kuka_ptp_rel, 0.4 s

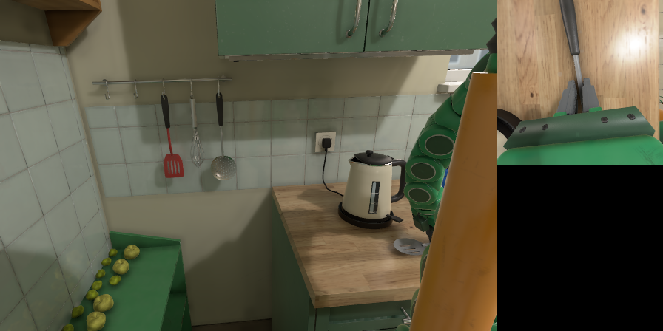R joints 21 3 13 36 97 -16 125, 410 -261 17, 5 -44 -90, -99 -12 0, 15. Camera -212 335 513, 94 -7 -35, -8 -100 -3

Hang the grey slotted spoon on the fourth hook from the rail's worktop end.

PTP_REL {A1 -0.19, A2 -0.27, A3 0.70, A4 -0.06, A5 0.43, A6 -0.43, A7 -1.14}
GRIP(0.0)
